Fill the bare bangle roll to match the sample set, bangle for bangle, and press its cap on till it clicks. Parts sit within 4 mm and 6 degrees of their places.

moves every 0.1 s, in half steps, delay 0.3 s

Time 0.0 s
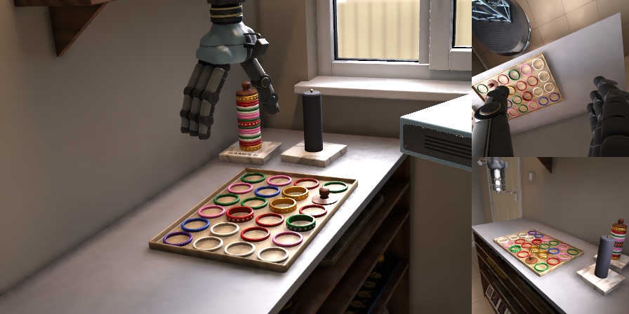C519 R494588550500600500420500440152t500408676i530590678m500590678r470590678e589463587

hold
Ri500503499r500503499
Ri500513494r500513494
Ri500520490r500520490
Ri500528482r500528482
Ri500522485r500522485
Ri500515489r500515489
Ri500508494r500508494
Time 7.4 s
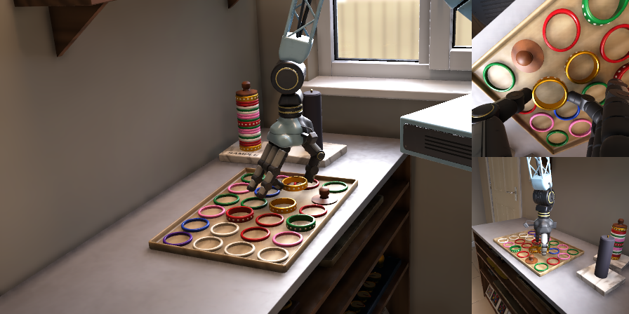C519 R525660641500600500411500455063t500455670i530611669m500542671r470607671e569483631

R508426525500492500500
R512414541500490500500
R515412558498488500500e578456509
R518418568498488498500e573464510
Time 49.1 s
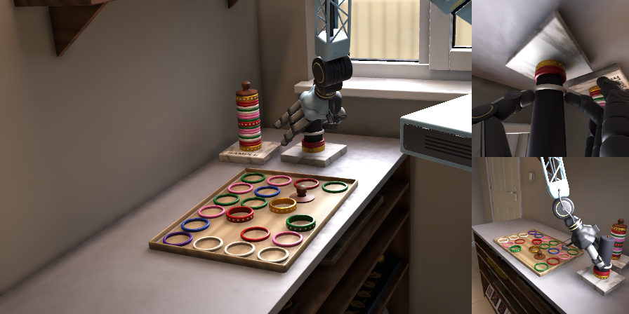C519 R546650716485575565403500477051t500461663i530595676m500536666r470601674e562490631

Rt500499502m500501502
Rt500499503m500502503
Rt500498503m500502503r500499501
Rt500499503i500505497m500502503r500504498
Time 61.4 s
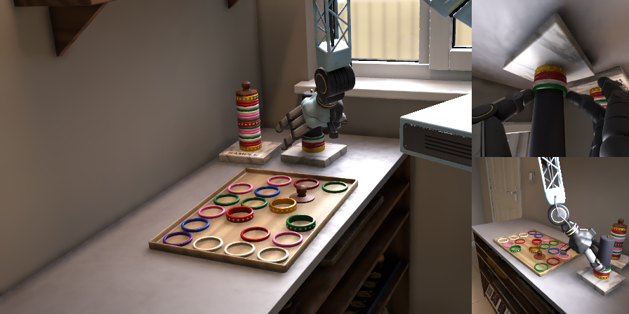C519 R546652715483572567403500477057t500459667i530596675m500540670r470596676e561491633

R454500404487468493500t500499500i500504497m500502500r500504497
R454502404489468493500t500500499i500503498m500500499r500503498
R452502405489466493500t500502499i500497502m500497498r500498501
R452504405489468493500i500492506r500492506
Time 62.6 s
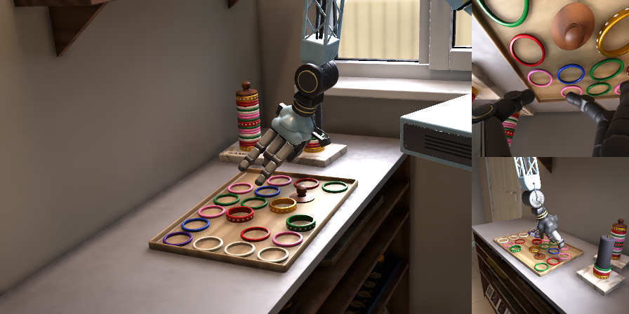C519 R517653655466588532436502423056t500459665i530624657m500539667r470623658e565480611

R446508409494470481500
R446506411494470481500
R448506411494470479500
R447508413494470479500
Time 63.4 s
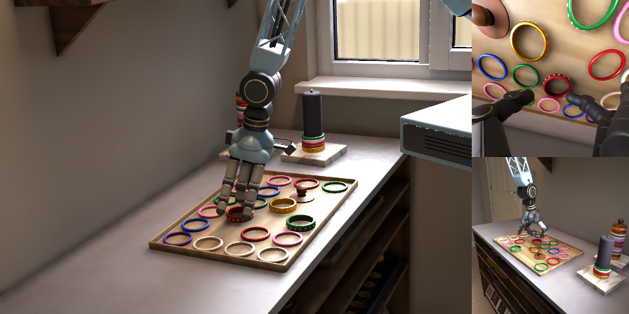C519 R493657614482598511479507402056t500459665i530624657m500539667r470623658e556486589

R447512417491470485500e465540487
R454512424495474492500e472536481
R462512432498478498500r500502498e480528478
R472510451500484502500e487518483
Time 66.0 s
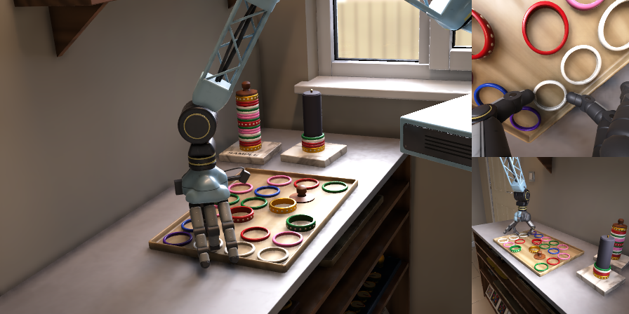C519 R474668578500600499522499402056t500459665i530624657m500539667r470622660e541504581

R500500500i500495504r500499500
Ri500496504r500499501
R502498502t500503499i500497503r500495504
R502496502t500503499i500495504m500495498r500493505
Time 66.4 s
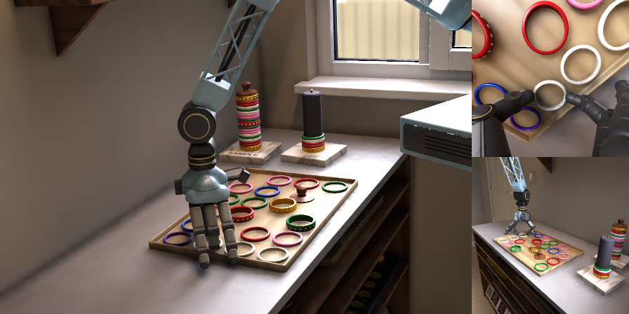C519 R474668578500600499522499402054t500460664i530618662m500538667r470618663e541504581

R502490500t500503499i500497502m500494498r500497502
R500482500502500500500t500504499i500497502m500493498r500497502
R500478500t500505498i500496502m500492497r500495503
R500478500t500506498i500495503m500491497r500494504
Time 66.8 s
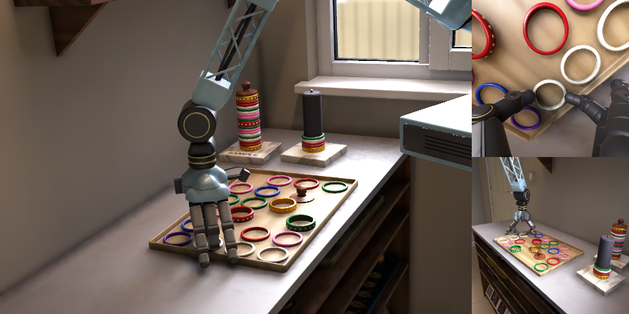C519 R474667578500600499522499402052t500461664i530613667m500536666r470612667e542503581

R500486500t500507498i500494504r500493504
Ri500492504m500489496r500493504
Rt500508497i500493504r500493504
Ri500494503m500488496r500493504
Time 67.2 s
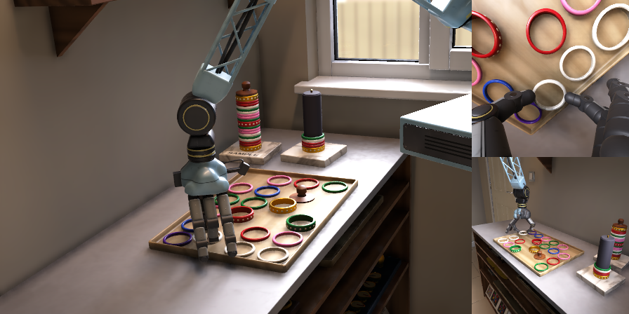C519 R474663578500600500522500402052t500461664i530609669m500536666r470608669e543501581

R502496502i500494503r500494503
R505478506500504500500
R511458517500510500500i500495502r500496502
R521440538500518500500
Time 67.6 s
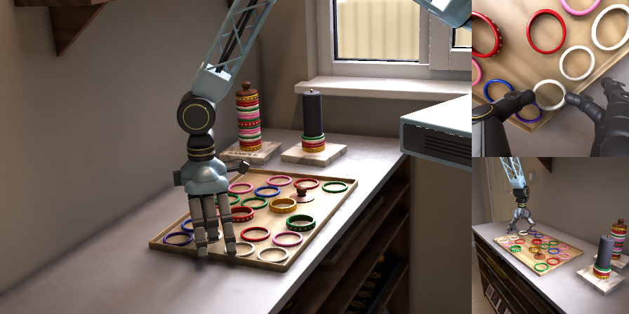C519 R474663578500600500522500402052t500461664i530601673m500536666r470600674e544500581

R531432559500524500500e545448516
R538434574500528500500
R541442580500528498500
R543450586500528498500
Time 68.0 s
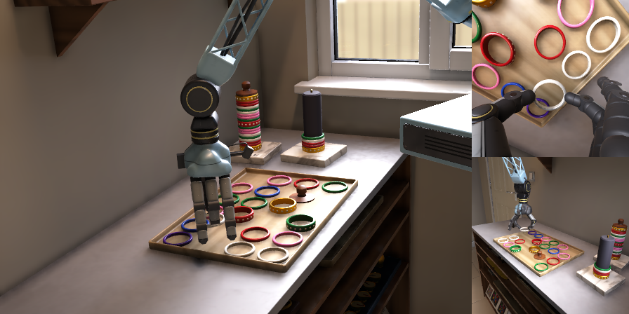C519 R477653584500600500512500401052t500461664i530595676m500536666r470596676e549494582

R545456586500530498500
R547458586500530498500
R545460588500528498500e538470523
R545462588500528500500e536474521
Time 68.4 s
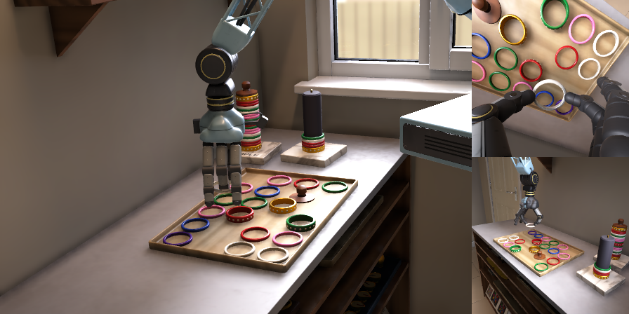C519 R488639604500600500487500401052t500461664i530595676m500536666r470596676e561481591

R546466588500528498500
R546468590500528498500
R546470590502528498500
R546470590502528500500
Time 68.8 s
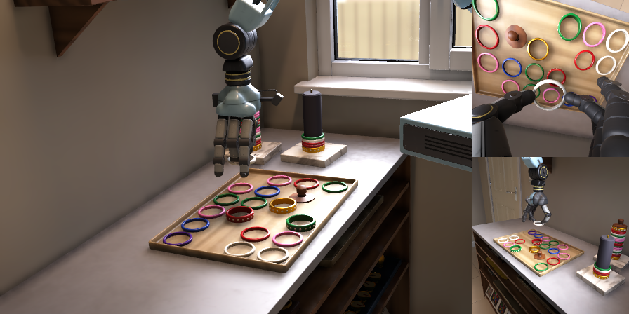C519 R497631624500600499466499406052t500461664i530595676m500536666r470596676e570475597

R548472591500528500500
R548474593500528498500e522488522
R546476590500528498500e516492519
R546476590500528500500e516494523
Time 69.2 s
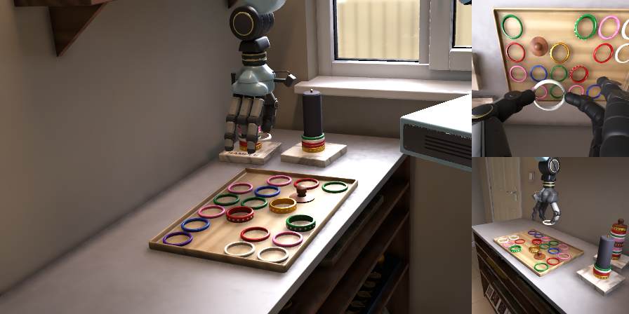C519 R506625641499600500449500414052t500461664i530595676m500536666r470596676e575471602

R548478593500528500500
R548480595502528498500
R548482593502528498500
R548484593500528498500
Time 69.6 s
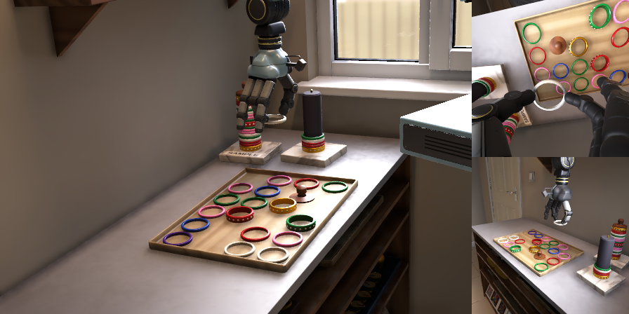C519 R517620661499600499432499427052t500461664i530595676m500536666r470596676e580469607

R548484595500528500500
R548486593500528500500e499508532
R548488593502530500500
R548490595502530498500
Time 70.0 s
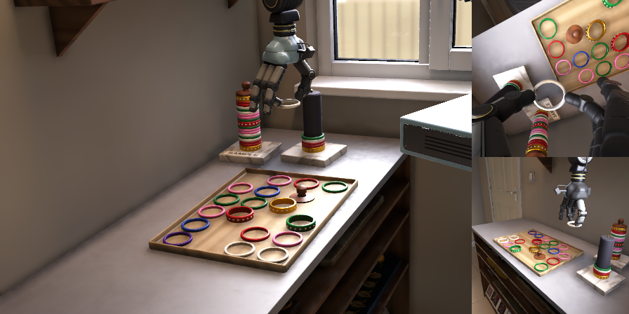C519 R528616682500600500418500443052t500461664i530595676m500536666r470596676e583469614

R548494593500528498500
R541496582500524500500
R534498569502520500500
R526500548502514500500e492512521
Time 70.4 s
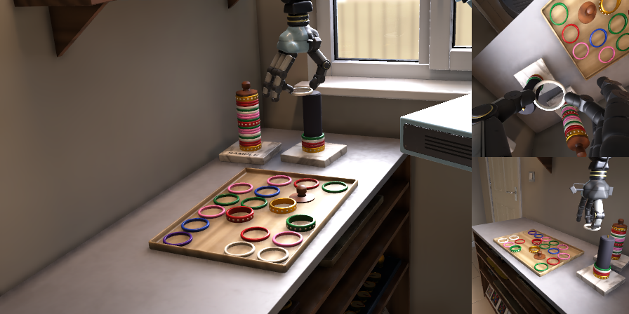C519 R538614702500600500407500463052t500461664i530595676m500536666r470596676e583471622

R517500532502510500500e493508511
R509500515e497504506
Re500502502
hold
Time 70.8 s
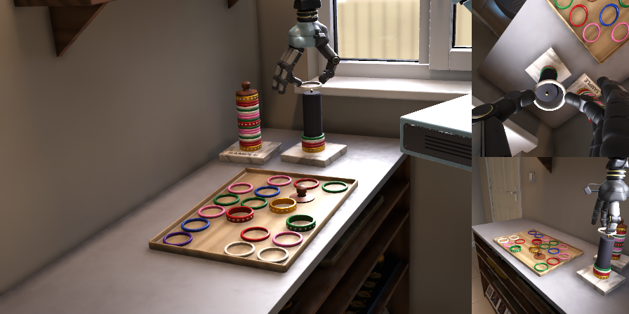C519 R545614716500600500403500476052t500461664i530595676m500536666r470596676e582474630

hold
hold
hold
hold
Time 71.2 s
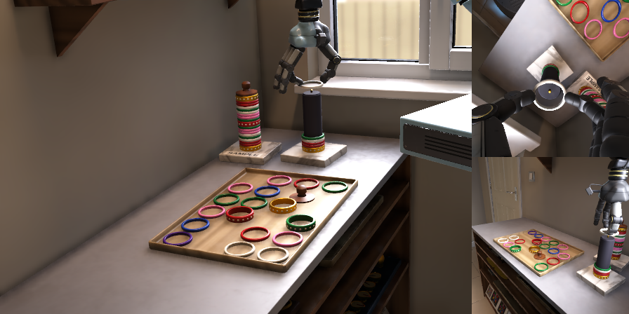C519 R546614717500600500403500477052t500461664i530595676m500536666r470596676e582475631

R500516500
R498532500
R498538500502500502500
R500536498508500503500
R503538494522500506500
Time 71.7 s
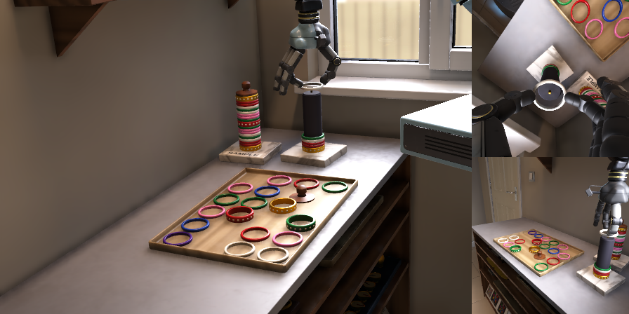C519 R546616717500600500403500477052t500461664i530595676m500536666r470596676e581475631

R499544494533500509500
R501546494537500509500
R501548494539500509500
R498548496539500509500
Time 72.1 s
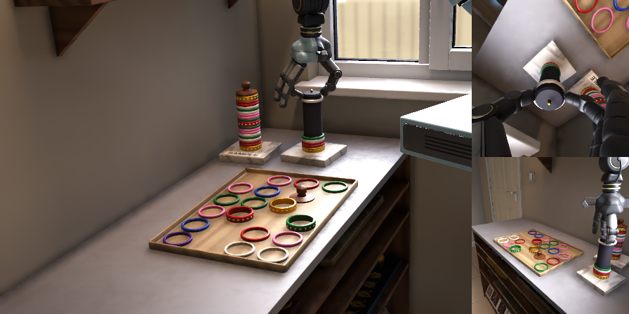C519 R546625717497599511403500477052t500461663i530595676m500536666r470596676e579476631

R498548496539500509500
R500550496539498509500
R500550496541498510500
R498550496541500510500e447546513
